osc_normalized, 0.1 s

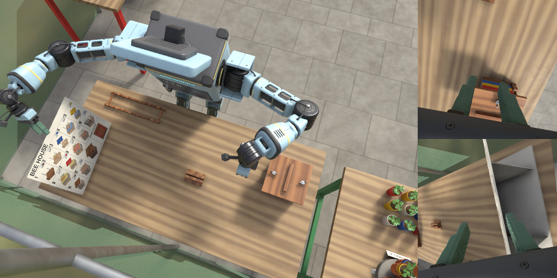R 537 -519 305, 30 50 -82, 7 -86 -50, 56. L 403 401 324, 1 -1 -100, -100 1 -1, 34. Base. Camera 720 399 1540, -30 -14 -94, -34 94 -3

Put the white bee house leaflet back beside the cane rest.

[0.004, 0.014, -0.032, 0.000, 0.000, 0.000, -0.02, 0.000, 0.000, 0.000, 0.000, 0.000, 0.000, 0.38, 0.000, 0.000, 0.000]
